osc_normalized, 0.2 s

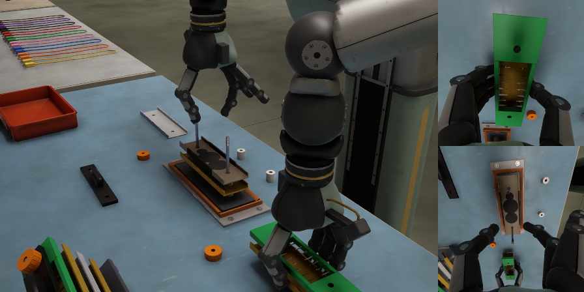R 427 68 159, 0 1 -100, -100 1 0, 43, tips 0 -31 145, 23 99 133, 0 29 147, -23 101 130. L 460 379 38, 1 0 -100, 100 -1 1, 46, tips 0 34 145, 23 -30 146, 0 -30 146, -23 -30 147. Base. Camera 813 776 488, -44 -78 -45, -87 50 -1

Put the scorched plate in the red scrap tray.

[0.000, 0.000, 0.000, 0.000, 0.000, 0.000, -0.59, 0.000, -0.194, -0.003, 0.000, -0.122, 0.077, 0.000, 0.161, 0.003, 0.000, -0.119, 0.075, 0.000, 0.000, 0.000, 0.000, 0.000, 0.000, 0.50, 0.000, 0.000, 0.000, 0.000, 0.000, 0.000, 0.000, 0.000, 0.000, 0.000, 0.000, 0.000, 0.000, 0.000, 0.000]
